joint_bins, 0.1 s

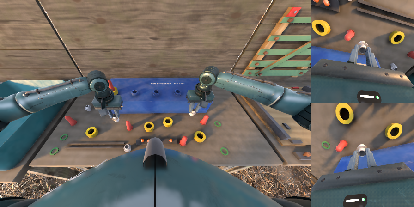R joints 72 47 -80 102 77 -89 54, 459 -208 117, 0 1 -100, 0 100 1, 23. L joints 69 50 -77 112 76 -92 61, 416 205 124, 1 1 -100, -1 100 1, 23. Torso joints 427. Base. Head 0 48. Camera 108 0 553, 67 0 -74, 0 -100 0

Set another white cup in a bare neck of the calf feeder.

135 123 132 122 133 120 127 41 135 118 131 114 132 122 123 41 128 128 128 128 128 128
